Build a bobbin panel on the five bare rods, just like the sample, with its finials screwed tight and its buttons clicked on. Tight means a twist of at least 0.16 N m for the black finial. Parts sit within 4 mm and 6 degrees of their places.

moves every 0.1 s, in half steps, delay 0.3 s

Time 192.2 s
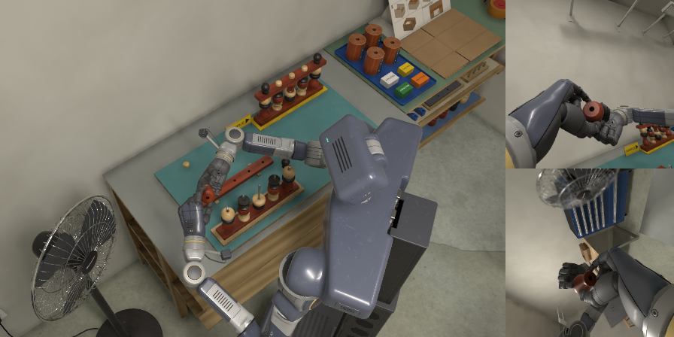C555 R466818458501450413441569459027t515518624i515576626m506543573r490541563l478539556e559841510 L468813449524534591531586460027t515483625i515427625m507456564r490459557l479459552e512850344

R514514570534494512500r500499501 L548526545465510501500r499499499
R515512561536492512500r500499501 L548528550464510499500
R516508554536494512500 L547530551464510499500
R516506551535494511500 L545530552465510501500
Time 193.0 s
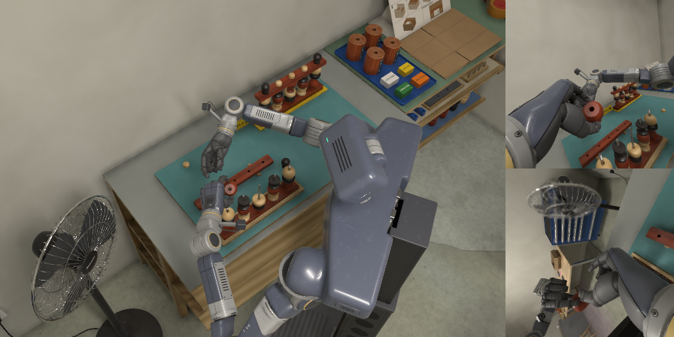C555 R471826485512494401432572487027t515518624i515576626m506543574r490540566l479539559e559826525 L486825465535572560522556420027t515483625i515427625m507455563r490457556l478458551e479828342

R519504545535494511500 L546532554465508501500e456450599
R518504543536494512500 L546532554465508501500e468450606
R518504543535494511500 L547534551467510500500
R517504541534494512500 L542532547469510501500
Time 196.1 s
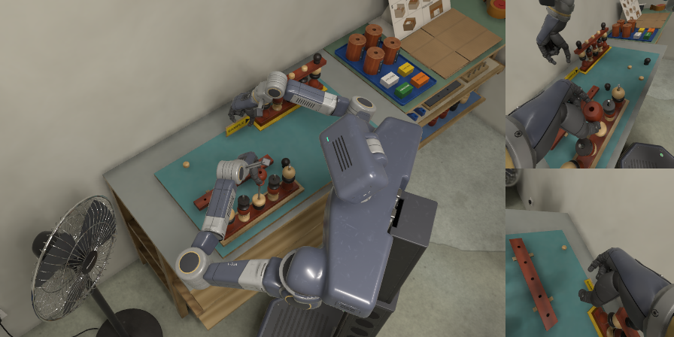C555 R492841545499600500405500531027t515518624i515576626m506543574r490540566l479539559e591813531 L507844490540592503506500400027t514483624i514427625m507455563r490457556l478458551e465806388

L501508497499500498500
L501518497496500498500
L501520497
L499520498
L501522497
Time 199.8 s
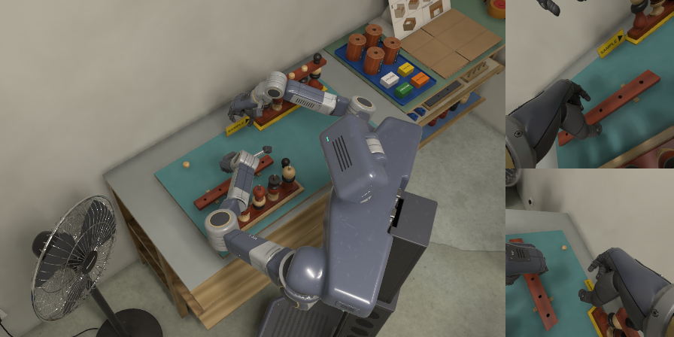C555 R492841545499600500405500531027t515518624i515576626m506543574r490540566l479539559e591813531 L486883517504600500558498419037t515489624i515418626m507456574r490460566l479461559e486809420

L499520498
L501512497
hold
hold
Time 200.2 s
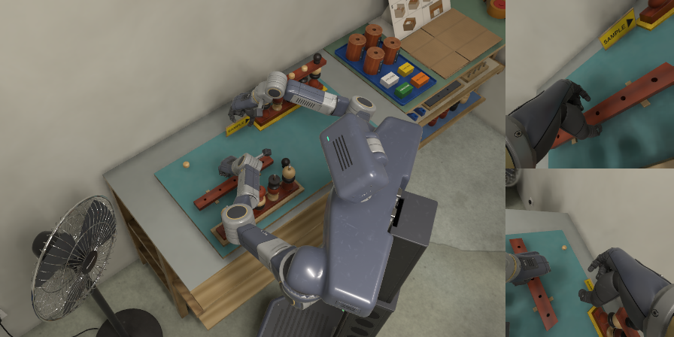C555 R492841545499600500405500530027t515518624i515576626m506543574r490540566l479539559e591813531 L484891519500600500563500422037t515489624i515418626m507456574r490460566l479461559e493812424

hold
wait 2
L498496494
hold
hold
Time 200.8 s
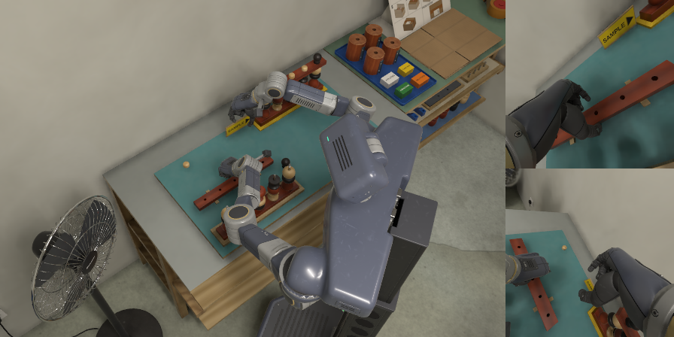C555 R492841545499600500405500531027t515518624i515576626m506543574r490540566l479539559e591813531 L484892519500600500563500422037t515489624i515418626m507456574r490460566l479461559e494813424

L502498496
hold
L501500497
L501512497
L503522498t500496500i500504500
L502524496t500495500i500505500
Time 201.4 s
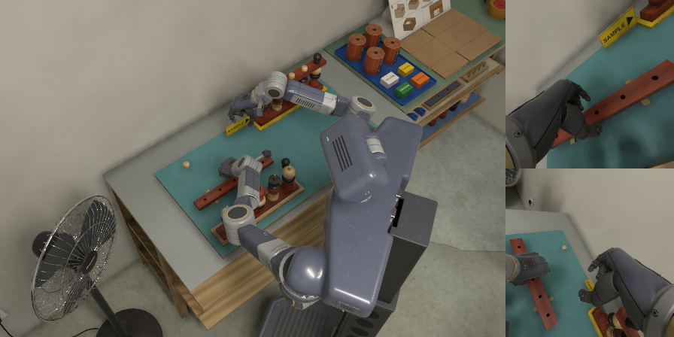C555 R492841545499600500405500530027t515518624i515576626m506543574r490540566l479539559e591813531 L484892519500600500563500422037t515489624i515418626m507456574r490460566l479461559e493813424

L502522496i500505500
L502514496t500496500i500505500
L502504496t500496500i501506500
L500500496t500496500i500506500
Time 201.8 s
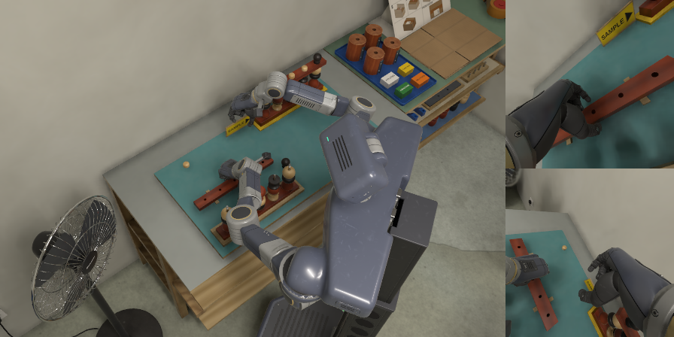C555 R492841545499600500405500530027t515518624i515576626m506543574r490540566l479539559e591813531 L484897519500600500563500422031t515485624i515422626m507456574r490460566l479461559e497815425

Lt500496500i500506500
Lt500496500i500503500
Li501505499
Lt500490498i501511497m500500497r500499498l500500498
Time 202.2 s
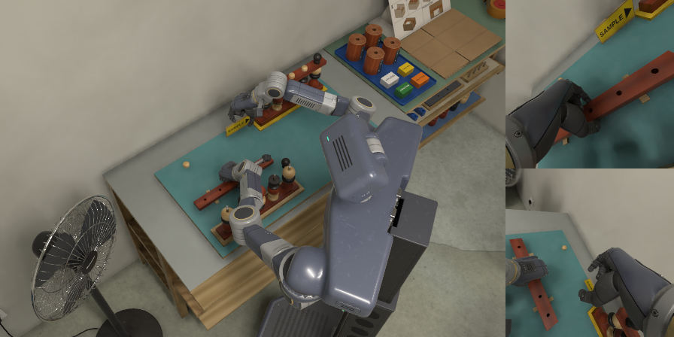C555 R492841545499600500405500530027t515518624i515576626m506543574r490540566l479539559e591813531 L484898519500600500563500422024t515481624i515428626m507456574r490460566l479461559e498816425

Lt501484496i502517495r500500497
Lt501483496m500500497l501500497
Lt501482496i502517496m500500497r500500497
L502492496m500500497r500500497l501499498
L502470496m500500497r500500497l500500498
L502444496m500500497r500500497l500500498e467472493
L510416489e451460486
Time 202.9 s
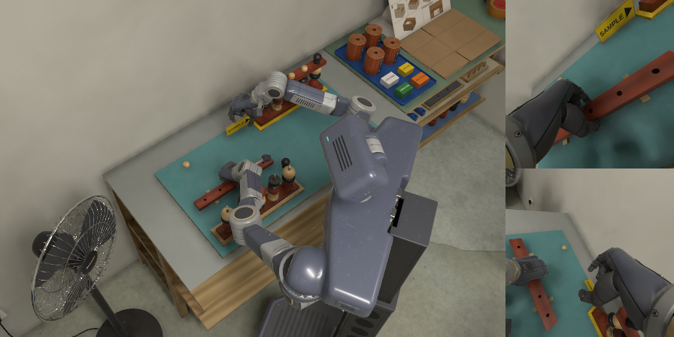C555 R492841545499600500405500531027t515518624i515576626m506543574r490540566l479539559e591813531 L484898519500600500563500422022t515480624i515430625m507456570r490460562l479460556e497816425

L517402478m500500497r500499497l500499498e443456477
L524400463e444458472
L534406452m500500497l500499498e450462470
L543412444e457464470
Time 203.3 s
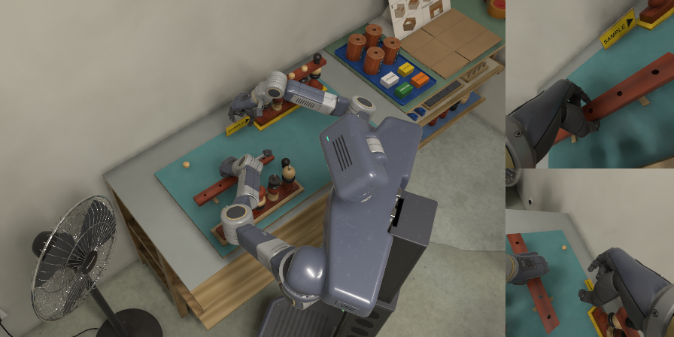C555 R492841545499600500405500530027t515518624i515576626m506543574r490540566l479539559e591813531 L486885518500600500563500422022t515480624i515430625m507456566r490460559l479460554e487808421

L547420439m500499498r500499499l500499499e465466475
L547426439
L545434440
L535448454r500498499
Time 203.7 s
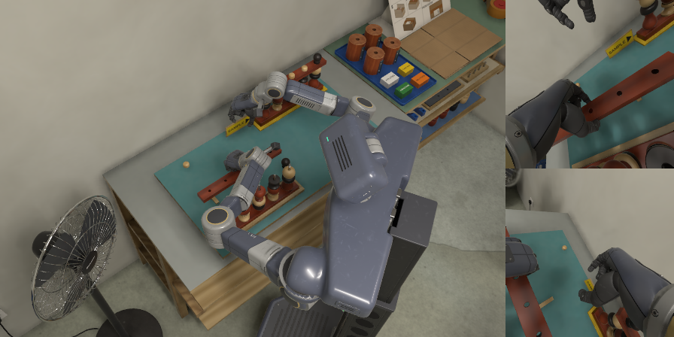C555 R492840545499600500405500530027t515518624i515576626m506543574r490540566l479539559e591813531 L493865507500600501563501422022t515480624i515430625m507456563r490459557l478459552e476800414

L524466468
L516484480
L510494489
hold
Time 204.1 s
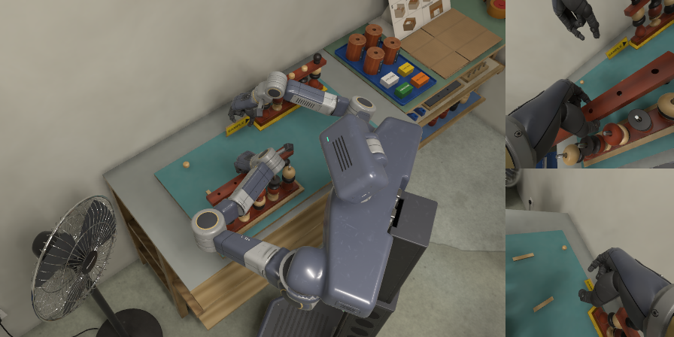C555 R492840545499600500405500530027t515518624i515576626m506543574r490540566l479539559e591813531 L502852496500600500563501422022t515480624i515430625m507455562r490457556l478458551e472796410

L502498496
hold
hold
L512502485e499498498
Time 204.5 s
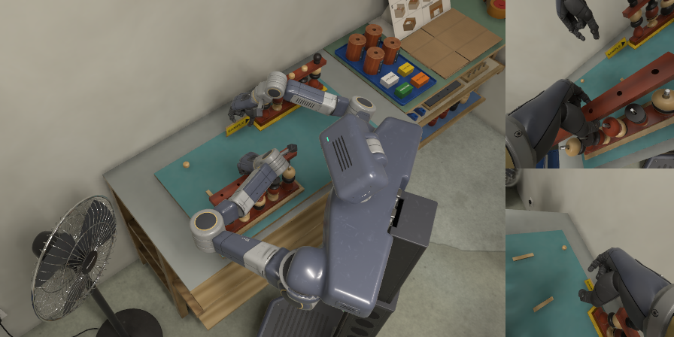C555 R492841545499600500405500531027t515518624i515576626m506543574r490540566l479539559e591813531 L503852495500600500563500422022t515480624i515430625m507455562r490457556l478458551e472796410

L519506474502500499500e496500493
L520506473504500500500
L518508476
L512510485
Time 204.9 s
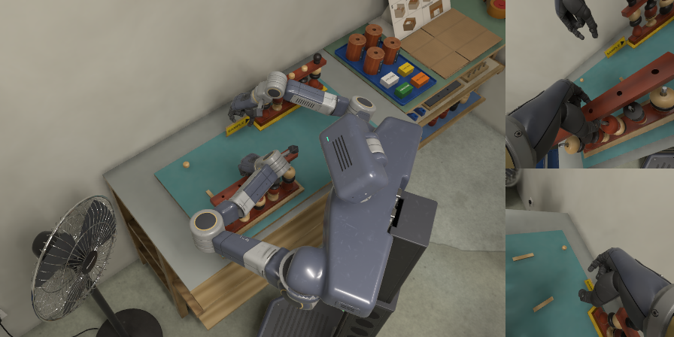C555 R492841545499600500405500530027t515518624i515576626m506543574r490540566l479539559e591813531 L505853492500600500563500422022t515479624i515430625m507455562r490457556l478458551e472796409

L505510492
L501510497
L501512497
L501518497
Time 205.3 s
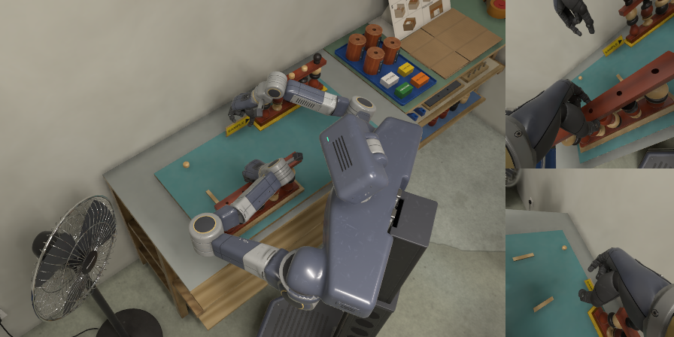C555 R492841545499600500405500530027t515518624i515576626m506543574r490540566l479539559e591813531 L507855489500600502563501422022t515480624i515430625m507455562r490457556l478458551e471798408

L501524497
L502524496
L502522496t501487498i502513497e503506501
L501514497t501496499i501505499
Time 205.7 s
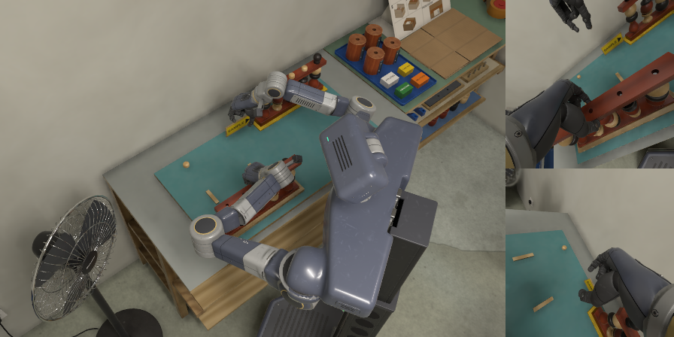C555 R492841545499600500405500531027t515518624i515576626m506543574r490540566l479539559e591813531 L507860489500600502563501422022t515479624i515430625m507455562r490457556l478458551e472800408

L501506497t500501500i500499500
Lt500502500i500498500
Lt500503500i500497500
Lt500504500i500496500
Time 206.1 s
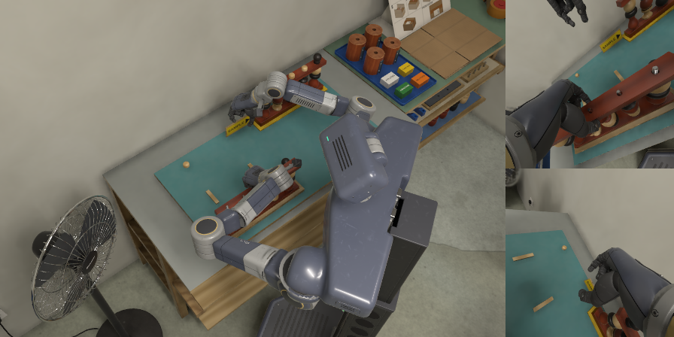C555 R492841545499600500405500530027t515518624i515576626m506543574r490540566l479539559e591813531 L507863489500600502563501422025t515481624i515428625m507455562r490457556l478458551e472802408

Lt500507500i500491500m500501505r500502504l501502502
Lt500504500m500502507r500501503l500501502
Lm500501509r500502507l501502505
R505500497500498500500t500498500i500502500 L501496497r500500504l500500504
R517514496496494500500 L492478488m499500504r500500504l500501502
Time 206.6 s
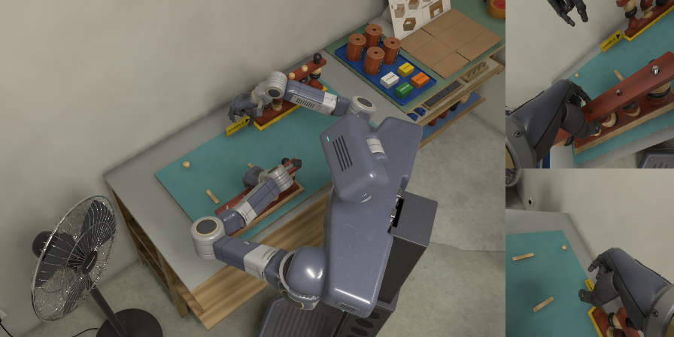C555 R492841545499600500405500531027t515518624i515576626m506543574r490540566l479539559e591813531 L507863489500600502563501422034t515487624i515420625m507456567r490458559l478460553e472802408

R535530495490488499500e530516483 L480456480m499500502r500500502l500500502
R553548494486482500500e542524473 L467440464502502499500m500500502r500500502
R568560495482476502500 L458436446502504496500
R572566494481474500500 L451442431503508493500r500501501l500500502e455470408
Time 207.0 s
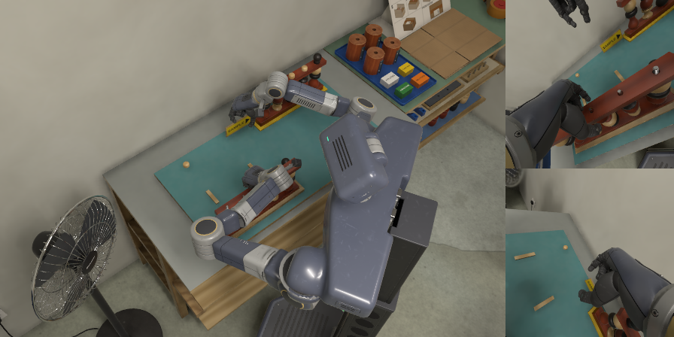C555 R494843545500600497404500527029t515516624i515577626m506543574r490540566l479539559e595815529 L506860488500600502563501422035t515487624i515419625m506457573r490459563l478460556e470800405

R571566492481474500500 L449452421504510491500r500501501e458476387
R569568494479474501500 L448464415505512490500e470488372
R571568495478474500500 L450476411505514490500r500500501l501500501e483494362
R571568495480474499500 L453486409504516488500e498498356
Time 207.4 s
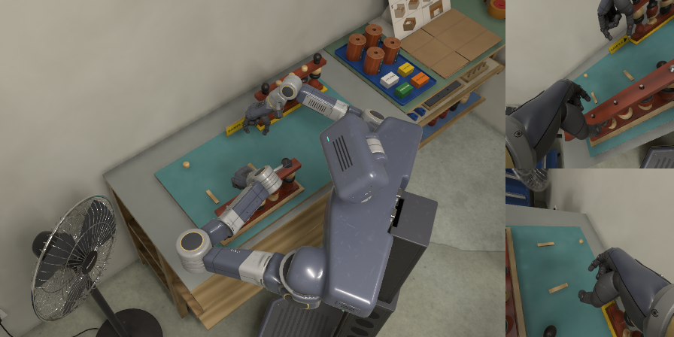C555 R509857544501599484400503509030t515516624i515578626m506543574r490540566l479539559e604823520 L496847476504600504559501419035t515487624i515418625m506457574r490459565l478460559e461794385

R568570495481476500500 L452490407504516488500e515500353
R562568496484478501500 L451492405506516487500e532500354
R552564495488480500500 L453496404506516487500e546500364
R533550496493486500500 L453496404506516487500
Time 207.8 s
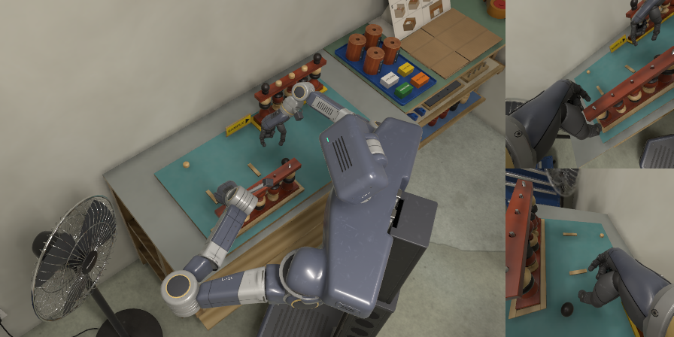C555 R524872542505595468401502490030t515516624i515578626m506543574r490540566l479539559e607828515 L485843456513599507550499413035t515487624i515418625m506457574r490460566l479461560e460793353

R518534495494492499500 L453496404504516488500
R508520497 L451498405503516486500
R503512501 L453498404505518485500
R500506500 L457496407506518487500e554528451
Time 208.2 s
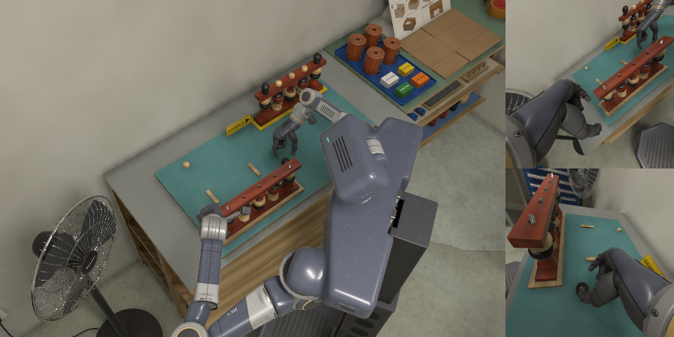C555 R534885541509592461403500477030t515516624i515578626m506543574r490540566l479539559e605830514 L475841435524597509539499408035t515487624i515418625m506457574r490460566l479461560e472794325

L458496413507516488500e542520466
L466498429504514491500
L478498450503510493500
L488498474
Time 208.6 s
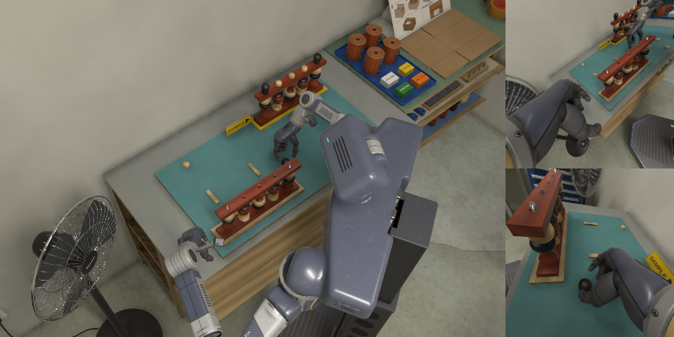C555 R534888541510591460403500476030t515516624i515578626m506543574r490540566l479539559e604830514 L465841415535593510528499404035t515487624i515418625m506457574r490460566l479461560e485800313

hold
hold
hold
hold
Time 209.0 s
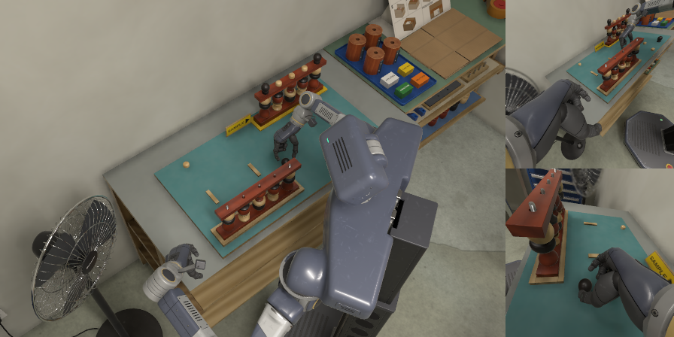C555 R534888541510591460403500477030t515516624i515578626m506543574r490540566l479539559e604830514 L461840406540591510522501402035t515487624i515418625m506457574r490460566l479461560e487802312

hold
L503502501
R501498502
hold
R502500499
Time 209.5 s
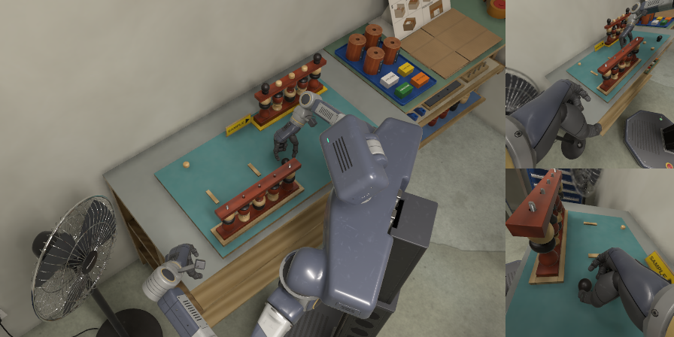C555 R534888541510591460403500477030t515516624i515578626m506543574r490540566l479539559e604830514 L461840406540591509522500402035t515487624i515418625m506457574r490460566l479461560e487802312

hold
R502502499
R502518499
R501534497t500504500i500495500
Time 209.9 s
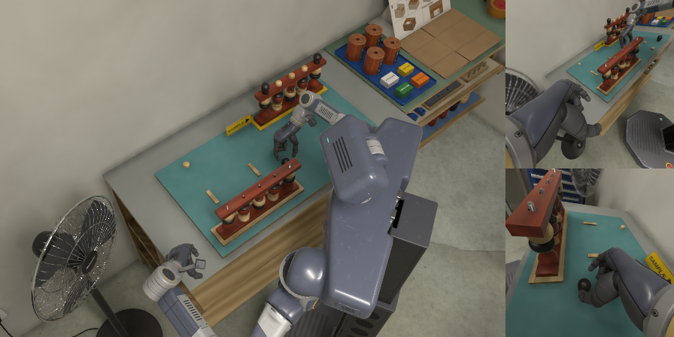C555 R534888542510591460403500477030t515516624i515578626m506543574r490540566l479539559e604830514 L461841406540591509522500402035t515487624i515418625m506457574r490460566l479461560e487802312

R501536497t500505500
R502528499i500494500
R502516499t500504500i500494500
R502508499t500503500i500494500
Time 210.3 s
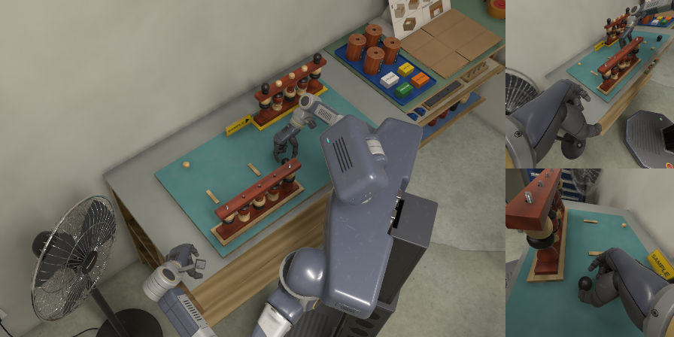C555 R534893542510591460403500477027t515518624i515575626m506543574r490540566l479539559e602832514 L461841406540591509522500402035t515487624i515418625m506457574r490460566l479461560e487802312

Rt500503500i500494499
Rt500501500i500497499
Rt500505499i501494498m500500499r500500499l500500499
Rt500510498i501490498m500500497r500500497l500500497
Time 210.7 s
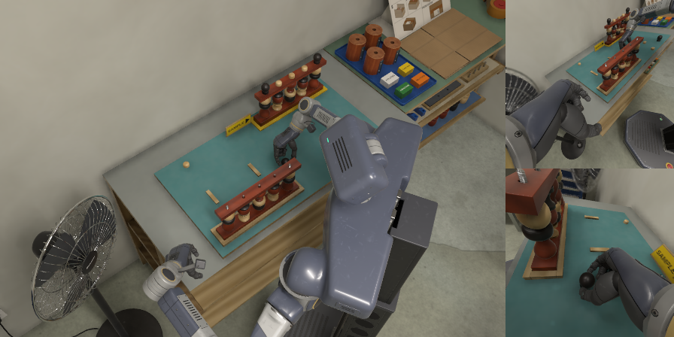C555 R534897542510591460403500477020t516521624i515570626m506543574r490540566l479539559e601833514 L461841406540591509522500402035t515487624i515418625m506457574r490460566l479461560e487802312

Rt500512498i501489498
Rm500500497r500500497l501500497
R502494499t501513497i501488497m500500497r500500497l501501498
R502474499m500500497l501501498
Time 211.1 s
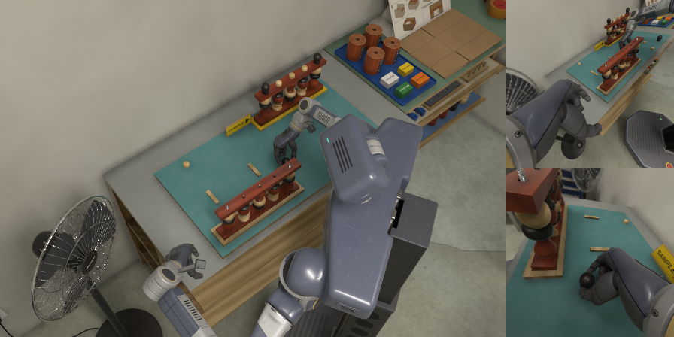C555 R534897542510591460403500477018t515522624i516568625m506543572r490540563l479539557e601833514 L461841406540591509522500402035t515487624i515418625m506457574r490460566l479461560e487802312

R501450497m500500497r500500497l500500498e518484505
R500424496m500500497l500500498e523476509
R496406490500498500500m500500497r500501497l500500498e521474510
R488402481500492500500m500500497l500501498e514474515
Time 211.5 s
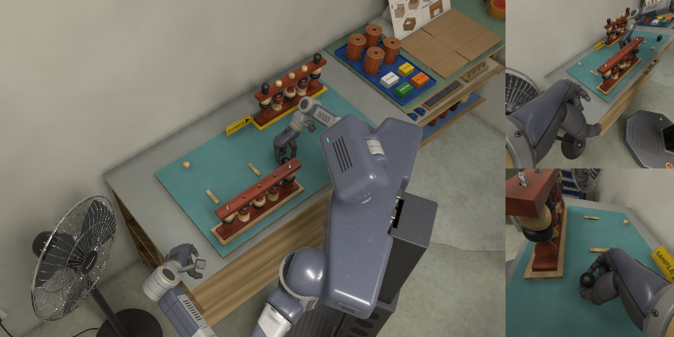C555 R534891542510591461403500477018t515523624i515568625m506543568r490540560l479540554e603831514 L461841406540591509522500402035t515487624i515418625m506457574r490460566l479461560e487802312

R480406472500488500500e506474520
R471414459498484501500m500501498r499501499l500501499e495476522
R461424447498480501500e485478524
R454438435500474500500e472482530
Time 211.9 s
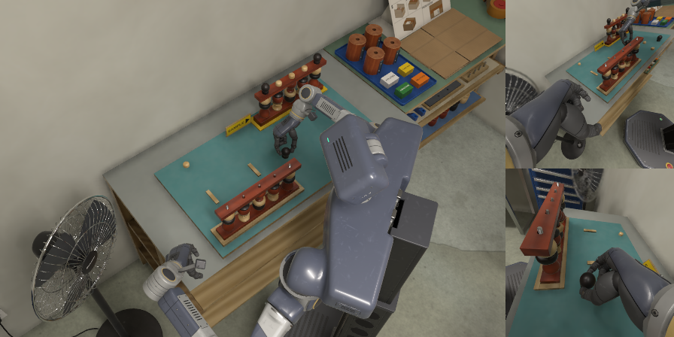C555 R532870538512592462404501472018t515523624i515568625m506543564r490541557l479541552e607825517 L461841406540591509522500402035t515487624i515418625m506457574r490460566l479461560e487802312

R448450426500470500500m500501499r500501499e460488530
R443462422500470500500e448490531
R441474419498468501500e439492532
R441480419498468501500e431492530
